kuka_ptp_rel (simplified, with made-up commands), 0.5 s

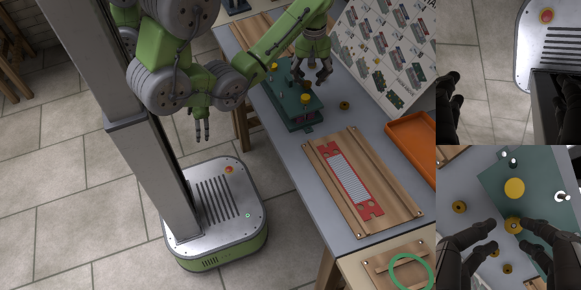R joints -18 -32 75 71 118 150 -15, 409 -90 899, 0 0 -100, -88 48 0, 31, tips 18 -23 147, 18 23 147, -18 23 147, -18 -23 147. L joints -17 -37 9 75 17 -73 129, 66 215 525, -24 12 -96, -2 -99 -12, 126, tips 18 74 147, 18 -74 147, -18 -74 147, -18 74 147. Torso joints 717. Base. Camera 21 -769 1601, 7 62 -78, 94 -30 -15

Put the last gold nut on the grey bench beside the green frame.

R: PTP_REL {A1 -0.13, A2 2.09, A3 -2.93, A4 0.76, A5 -0.21, A6 0.20, A7 31.90}
R: GRIP(30.3)
L: PTP_REL {A1 -0.02, A2 -0.07, A3 0.04, A4 0.10, A5 0.03, A6 -0.08, A7 0.04}
